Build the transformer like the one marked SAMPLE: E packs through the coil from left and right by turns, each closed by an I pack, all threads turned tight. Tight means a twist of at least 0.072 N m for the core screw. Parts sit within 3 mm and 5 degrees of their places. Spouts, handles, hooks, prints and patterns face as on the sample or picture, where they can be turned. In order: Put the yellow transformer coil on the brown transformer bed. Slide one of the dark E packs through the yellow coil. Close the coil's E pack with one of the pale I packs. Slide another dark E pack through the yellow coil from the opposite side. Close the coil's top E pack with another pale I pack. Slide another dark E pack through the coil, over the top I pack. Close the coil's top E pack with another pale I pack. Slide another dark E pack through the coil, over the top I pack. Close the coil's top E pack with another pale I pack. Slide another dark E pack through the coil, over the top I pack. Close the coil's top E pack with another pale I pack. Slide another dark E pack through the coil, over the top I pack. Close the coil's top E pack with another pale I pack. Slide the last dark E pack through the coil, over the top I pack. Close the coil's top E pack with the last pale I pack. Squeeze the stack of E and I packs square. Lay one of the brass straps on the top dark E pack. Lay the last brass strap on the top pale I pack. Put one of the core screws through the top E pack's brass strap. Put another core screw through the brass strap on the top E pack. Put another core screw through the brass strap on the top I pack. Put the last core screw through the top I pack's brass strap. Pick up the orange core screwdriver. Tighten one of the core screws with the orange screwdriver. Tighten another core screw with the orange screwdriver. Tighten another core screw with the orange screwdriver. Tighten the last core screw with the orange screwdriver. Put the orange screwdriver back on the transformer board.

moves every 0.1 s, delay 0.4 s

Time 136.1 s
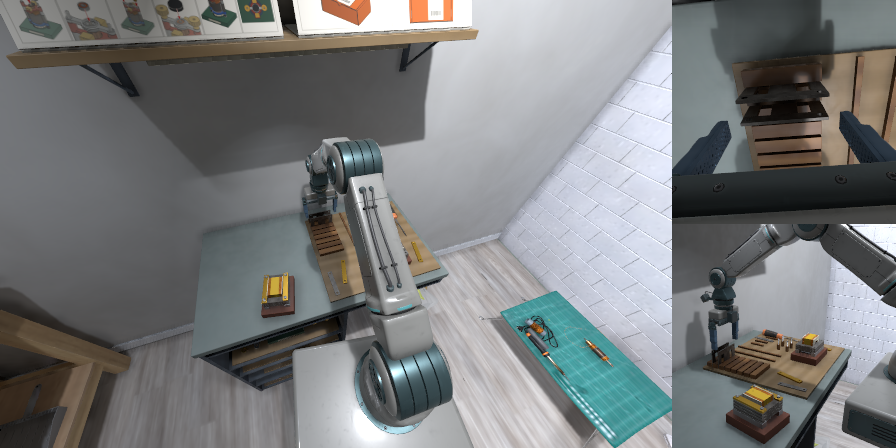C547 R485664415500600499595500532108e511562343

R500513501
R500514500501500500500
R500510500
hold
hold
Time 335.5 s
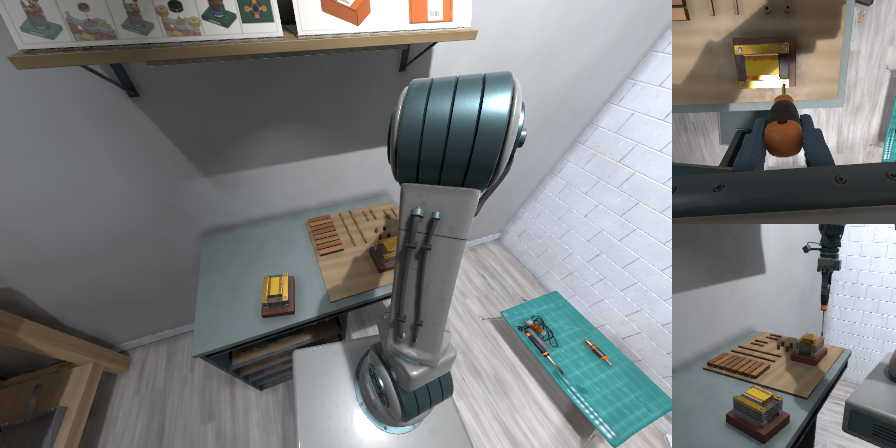C547 R564622367499600500584501554031e528525298

R500500499500446500500
R500502500500465500500
R500505500500489500500
R500504500500519500500
R499502499500542500500
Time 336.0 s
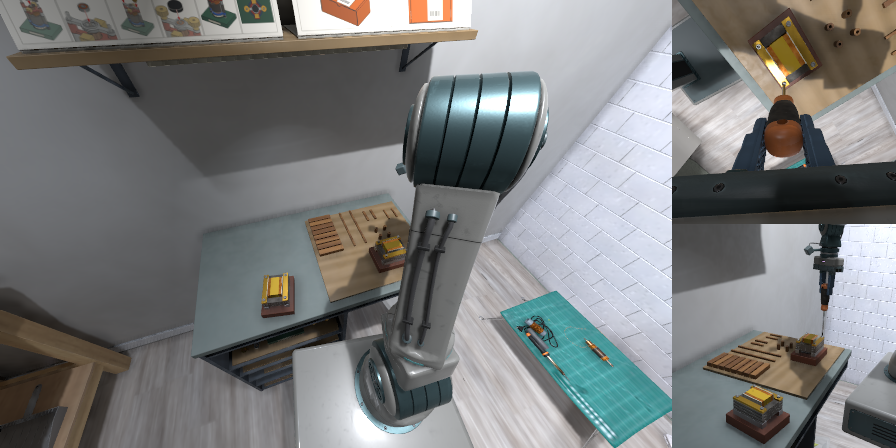C547 R564622367499600500511501599031e531524297

R500503500500555500500e491502505
R499503500499558500500
R499503500499559500500
R499503500499559500500
R500503499500559501500
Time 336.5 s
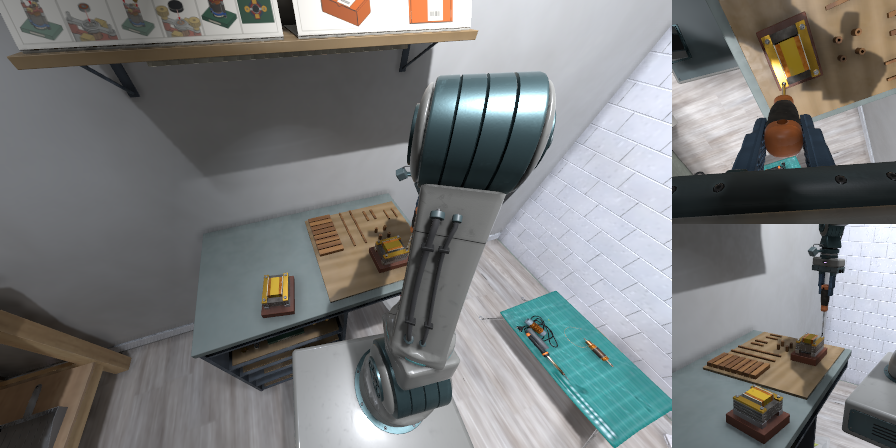C547 R564622367500600500507500600031e532524297

R500503500500558501500
R499503500500558501500e488504507
R499503500500558500500
R498503500500558500500
R499503500500558501500
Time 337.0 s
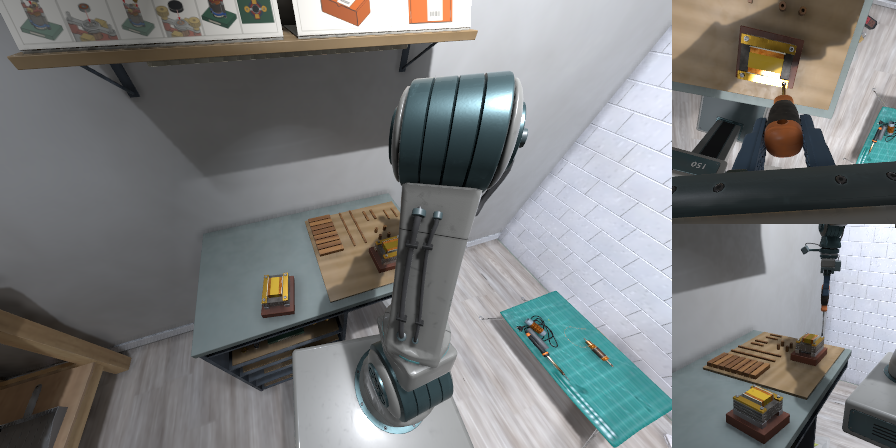C547 R564622367499600500587500549031e528525298

R500503500500559501500
R499503500500559501500e481507511
R499503500500558500500
R498503500500558500500
R499503501500558500500
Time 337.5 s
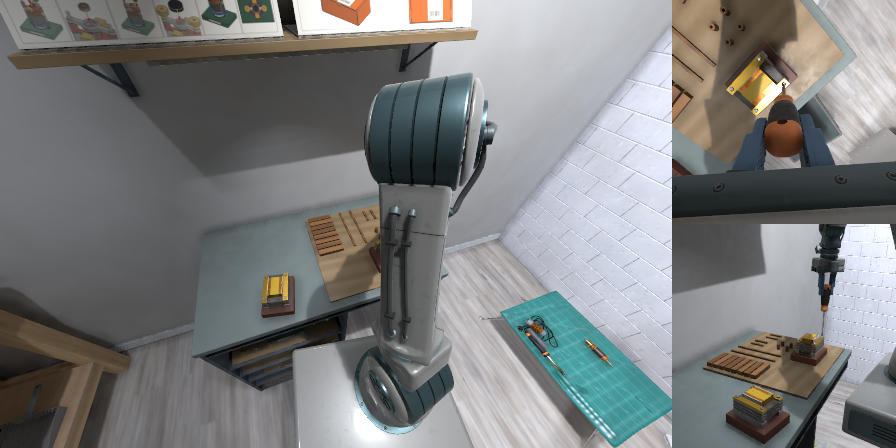C547 R564622367499600501584501445031e521527301

R499503501500559500500e472515517
R499503500500559500500
R499503500500558500500
R500503500500558499500
R500503500500558499500e471525522
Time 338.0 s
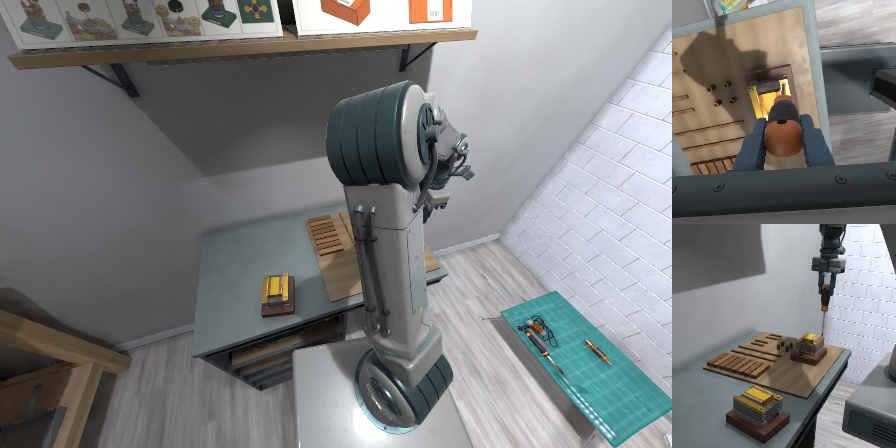C547 R564623367499600501509501400031e512530306

R499503500500559499500
R499503500500555499500
R500503500499536499500
R500503500499516499500
hold
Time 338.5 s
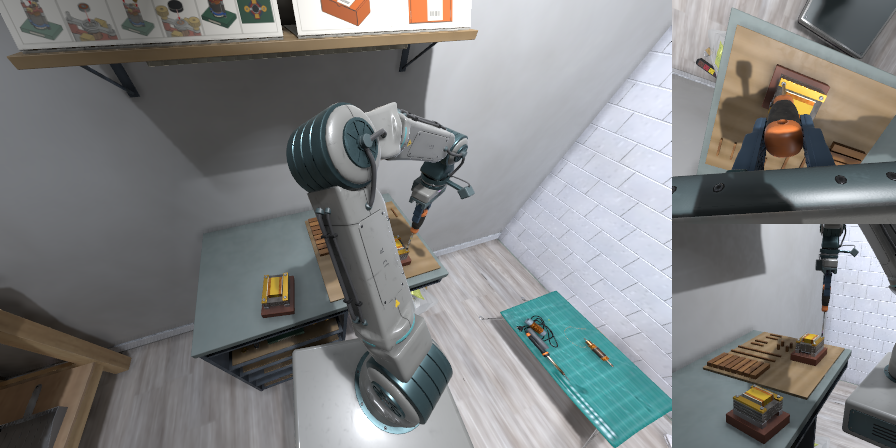C547 R564622367499600501422500438031e499539314

hold
R501503500
R501502500
R501499500
R501497500499488499500
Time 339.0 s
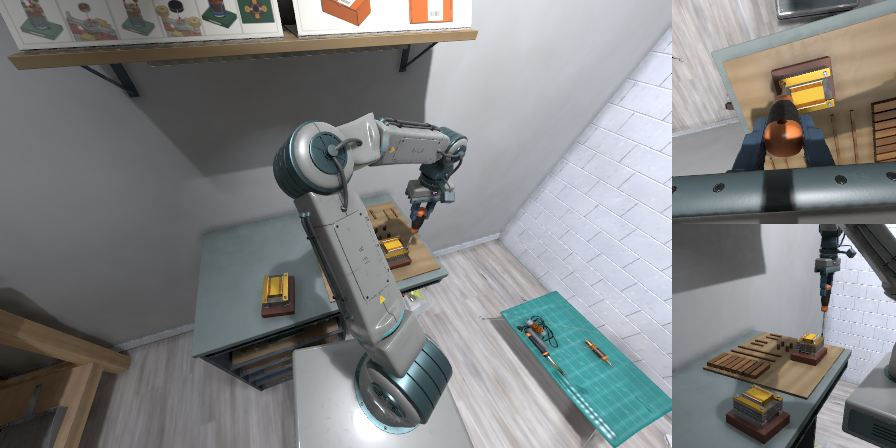C547 R564622367500600501401500485031e493546320

R501497500499467499500
R501498499500451500500e518479483
R501500499500444501500
R499500500500443501500
R499500500500443500500
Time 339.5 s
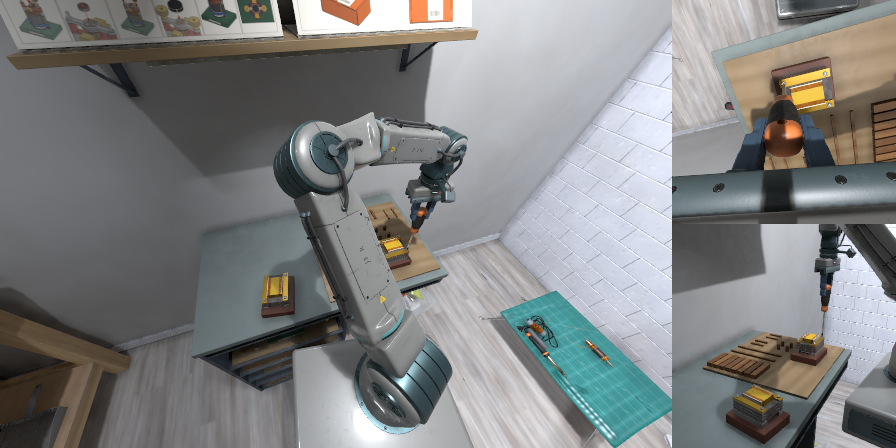C547 R564622367500600500403500475031e495543317

R500499500500443500500
R500499500500443500500
R500499501500443501500e524488487
R500499500500443501500
R500500500500443500500
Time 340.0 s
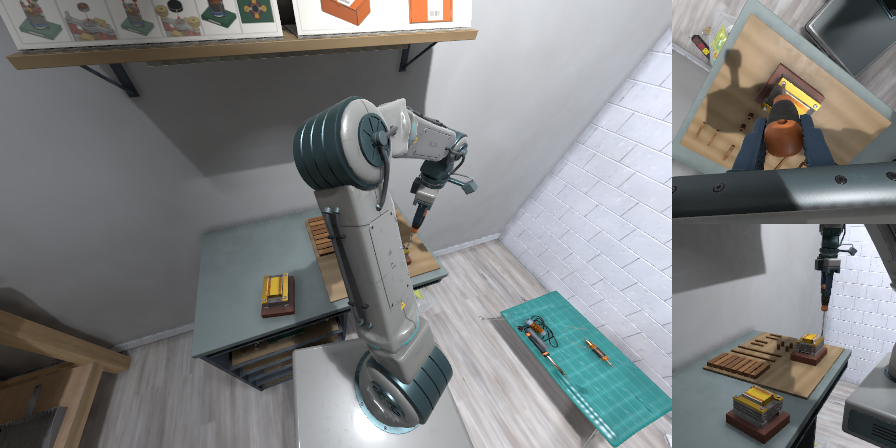C547 R564622367500600501466500406031e508532308

R500500500500443500500
R500500500500443500500
R500499501500443501500
R500499500500443500500e511497496
R500500500500443500500
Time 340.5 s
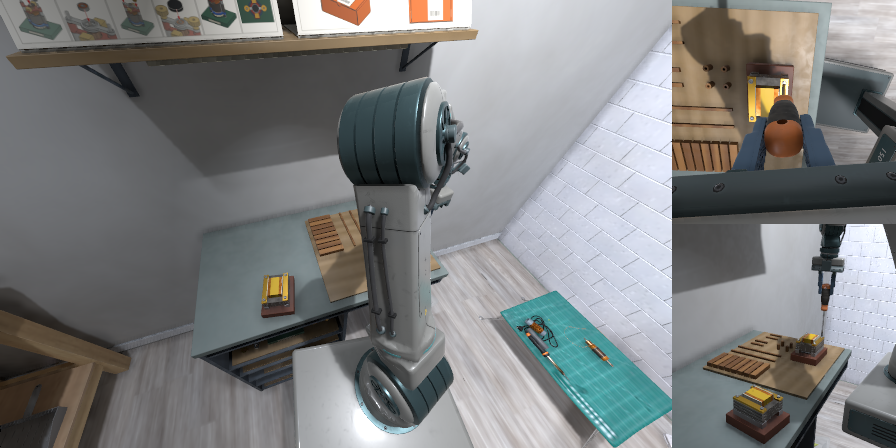C547 R564622367499600500552501415031e517528302

R499500500500443500500
R500500500500443500500
R500500500500443500500
R500500499500443500500
R500499500500443500500
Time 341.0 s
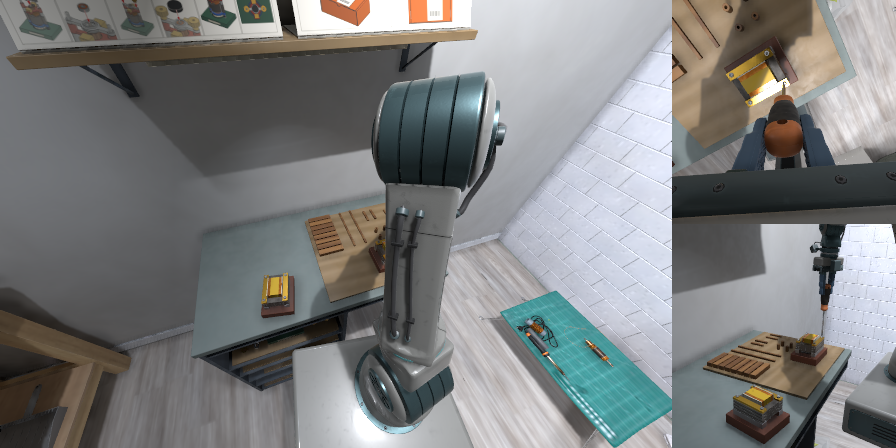C547 R564622367499600500600501508031e526525299

R501499500500443500500
R500500500500443500500e503500499
R500500500500443500500
R500501500500455500500
R501503500500476500500
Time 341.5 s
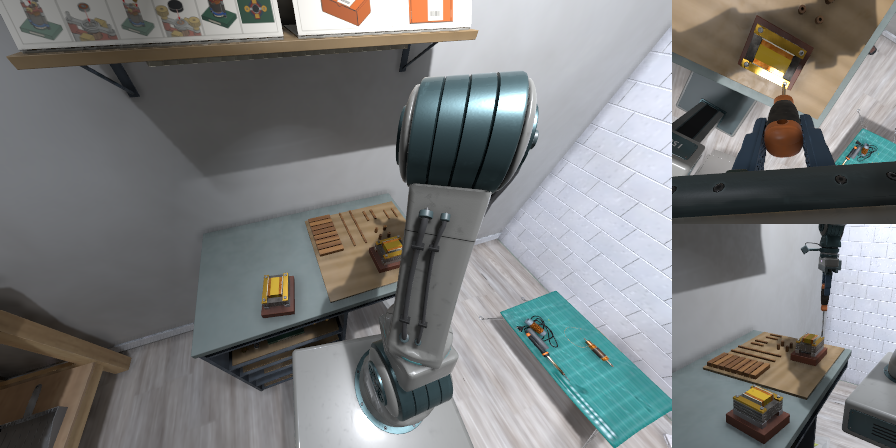C547 R564622367499600500548501588031e531525297

R500505499500505500500
R499503499500533500500
R499502500500550500500
R500502500499557500500
R500502500499558500500
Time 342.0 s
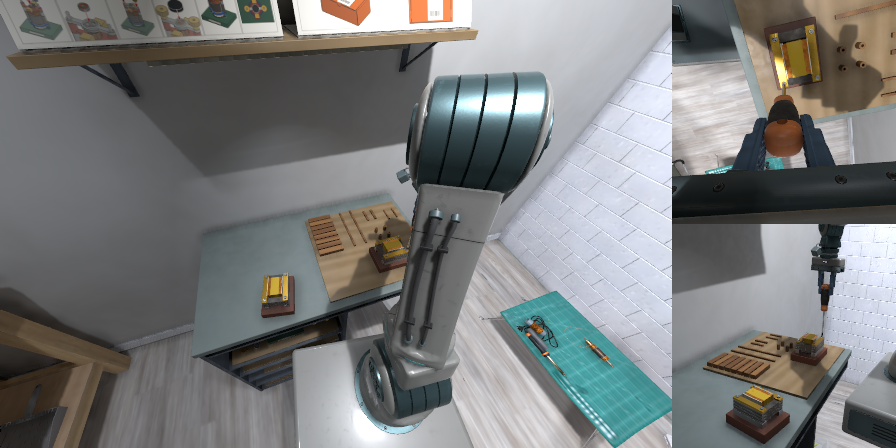C547 R564622367499600500480500598031e531524297

R499503500499558500500
R499503499500558500500e489503506
R499503499500559500500
R499503500500559500500
R500503500500558501500
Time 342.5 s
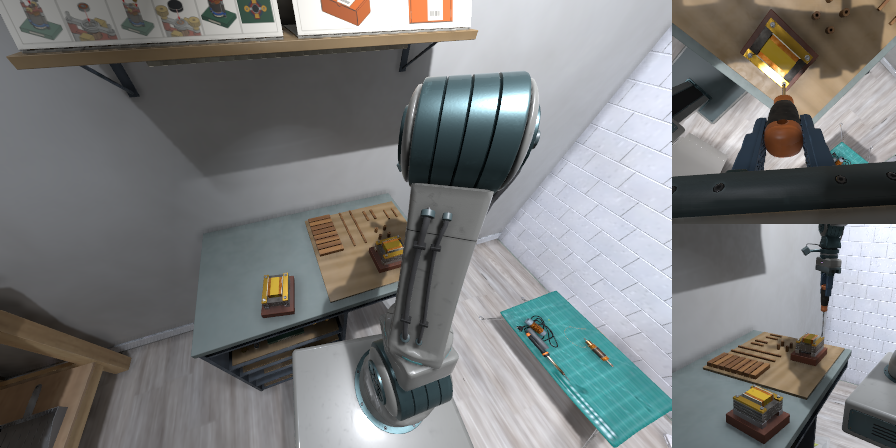C547 R564623367499600500553500585031e530525298

R500503500500558501500
R499503500500558501500e485505509
R499503500500558500500
R499503500500558500500
R499503500500559500500
